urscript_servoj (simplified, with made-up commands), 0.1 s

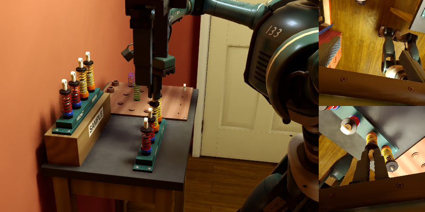R joints 98 29 -95 109 -84 88 -159, 405 -75 141, 1 -1 -100, 85 -53 1, 10. L joints 1 121 31 104 130 -108 29, 316 365 388, 0 0 -100, 0 -100 0, 110. Torso joints 405. Base. Camera 218 835 547, 17 -89 -43, -98 -19 1
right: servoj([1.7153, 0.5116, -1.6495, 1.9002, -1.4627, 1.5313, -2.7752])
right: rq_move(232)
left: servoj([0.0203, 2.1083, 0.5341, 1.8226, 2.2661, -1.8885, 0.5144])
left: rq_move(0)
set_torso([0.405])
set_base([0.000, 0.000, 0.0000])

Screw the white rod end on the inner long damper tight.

right: servoj([1.7429, 0.5100, -1.6791, 1.8997, -1.4445, 1.5090, -2.3823])
right: rq_move(254)
left: servoj([0.0197, 2.1103, 0.5351, 1.8206, 2.2673, -1.8892, 0.5138])
